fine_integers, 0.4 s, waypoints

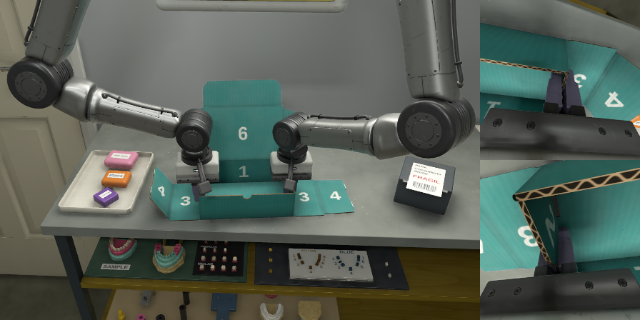R 88 -96 20, 0 0 -100, -11 99 0, 3. L 24 118 54, 2 0 -100, -11 99 -1, 2. Base. Camera -780 -22 704, 82 5 -57, 5 -100 0
8850,-9642,1971,-1696,31328,0,261,2404,11835,5430,-1656,31224,-69,214,0,0,0

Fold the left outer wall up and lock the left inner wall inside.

8835,-9696,1870,-1656,31360,-25,0,2362,11853,5429,-1641,31224,-110,1814,0,12,-3
